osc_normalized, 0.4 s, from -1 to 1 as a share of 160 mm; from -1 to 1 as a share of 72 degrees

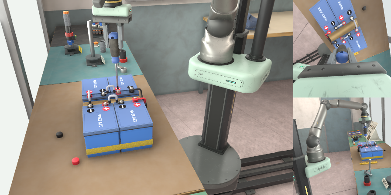R 543 -158 1051, 0 0 -100, 41 -91 0, 31. Camera 1133 392 1312, -70 -51 -50, -58 81 -1

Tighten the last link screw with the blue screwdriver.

[0.000, 0.006, 0.001, 0.001, 0.001, 0.702, 0.98]
